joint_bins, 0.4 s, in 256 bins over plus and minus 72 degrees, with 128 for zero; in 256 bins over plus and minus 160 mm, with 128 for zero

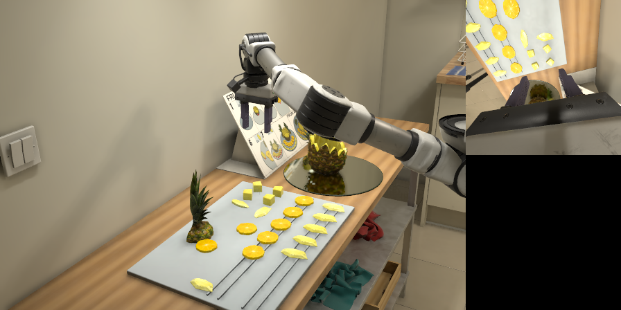R joints -43 115 83 83 66 99 -131, 784 -25 240, 2 0 -100, 100 -4 2, 60. Torso joints 610. Base. Camera 128 1129 718, 50 -78 -39, -85 -52 -4

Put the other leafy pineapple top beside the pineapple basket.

113 127 128 125 132 126 136 140 128 128 128 128
